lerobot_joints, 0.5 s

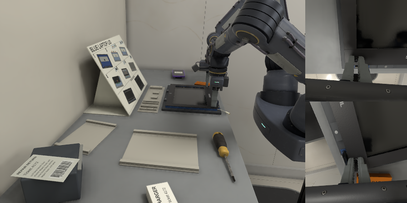R joints -35 23 -46 122 -6 38 97, 365 -251 37, 1 0 -100, 98 -19 1, 7. L joints 5 53 54 110 -61 69 -103, 367 2 37, 0 0 -100, -10 -100 0, 8. Torso joints 435. Base. Camera 496 910 396, 13 -92 -37, -99 -14 1
{"right_j1.pos": -35.5, "right_j2.pos": 22.9, "right_j3.pos": -46.4, "right_j4.pos": 122.2, "right_j5.pos": -5.7, "right_j6.pos": 38.3, "right_j7.pos": 96.9, "right_grip.pos": 7, "left_j1.pos": 4.6, "left_j2.pos": 52.6, "left_j3.pos": 53.9, "left_j4.pos": 110.5, "left_j5.pos": -61.2, "left_j6.pos": 69.2, "left_j7.pos": -102.8, "left_grip.pos": 7, "t1.pos": 434.7, "forward.pos": 0.0, "left.pos": 0.0, "turn_left.pos": 0.0}

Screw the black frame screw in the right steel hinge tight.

{"right_j1.pos": -38.1, "right_j2.pos": 24.2, "right_j3.pos": -49.8, "right_j4.pos": 121.9, "right_j5.pos": -2.7, "right_j6.pos": 38.6, "right_j7.pos": 107.6, "right_grip.pos": 20, "left_j1.pos": 5.7, "left_j2.pos": 53.7, "left_j3.pos": 55.5, "left_j4.pos": 110.3, "left_j5.pos": -62.2, "left_j6.pos": 70.5, "left_j7.pos": -115.9, "left_grip.pos": 21, "t1.pos": 435.0, "forward.pos": 0.0, "left.pos": 0.1, "turn_left.pos": 0.0}
